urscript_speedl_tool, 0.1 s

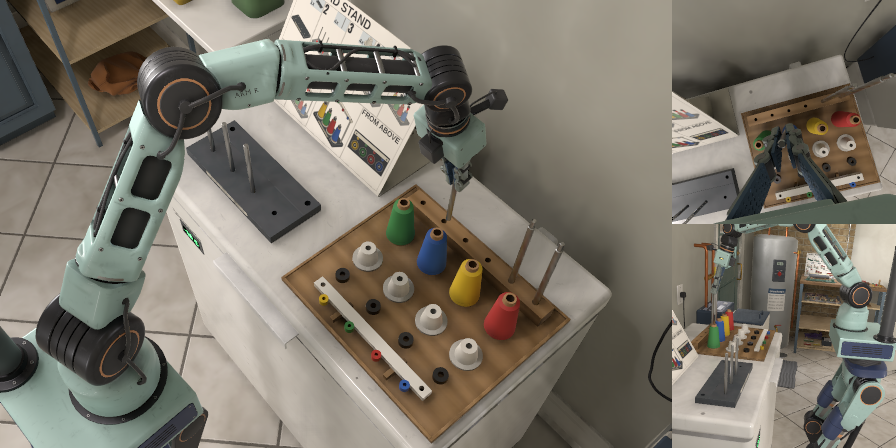R 200 949 765, 21 96 17, 63 -1 -77, 8. Base. Camera 1209, 0 82 58, 100 1 0

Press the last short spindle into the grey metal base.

speedl(in_tool([-0.129, -0.195, -0.024, 0.00, 0.00, 0.00]), a=5)
rq_move(255)
set_base([0.000, 0.000, 0.00])
